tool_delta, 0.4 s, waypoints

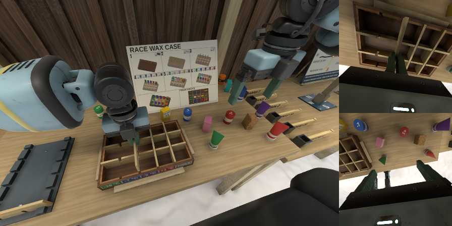R 231 211 279, 0 100 0, 96 0 27, 110. L -112 341 214, -1 100 0, 96 1 27, 5. Base. Head -16 45. Camera 427, 0 71 71, 100 0 0

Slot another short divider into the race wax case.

R500500500 L501500519499500500495
